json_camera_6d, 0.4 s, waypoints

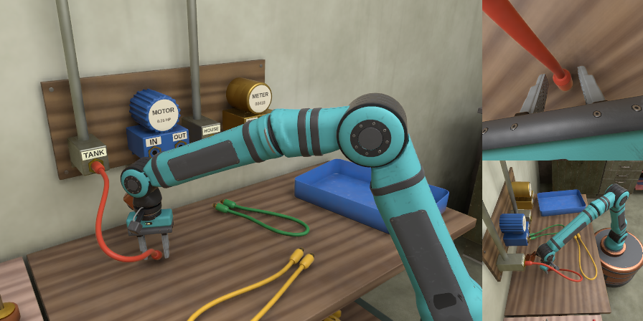R -227 248 1062, 6 93 37, -100 8 -3, 46. Camera 1392, -1 -93 -37
{"arm": {"position": [-0.227, 0.248, 1.062], "rotation": [0.057, 0.370, -0.927, -0.996, 0.080, -0.029], "gripper": 0.046}}

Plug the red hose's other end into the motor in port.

{"arm": {"position": [-0.227, 0.251, 1.064], "rotation": [0.057, 0.371, -0.927, -0.996, 0.080, -0.030], "gripper": 0.006}}
